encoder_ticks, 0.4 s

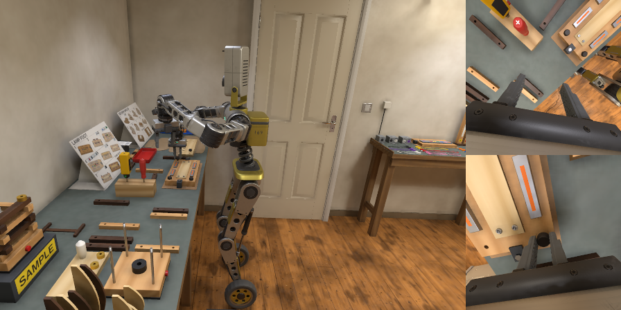R joints 70 47 -85 112 -106 86 -21, 396 -175 61, 0 0 -100, 100 -8 0, 22. L joints 105 63 -82 107 106 -100 -15, 411 268 299, 7 -13 -99, -89 -46 0, 64. Torso joints 464. Base. Camera 228 1566 742, -10 -93 -35, -99 9 5
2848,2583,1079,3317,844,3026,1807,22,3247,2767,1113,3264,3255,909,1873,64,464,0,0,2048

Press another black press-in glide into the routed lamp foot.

2838,2576,1050,3297,826,2992,1803,13,3245,2764,1111,3260,3253,910,1872,64,464,0,0,2048
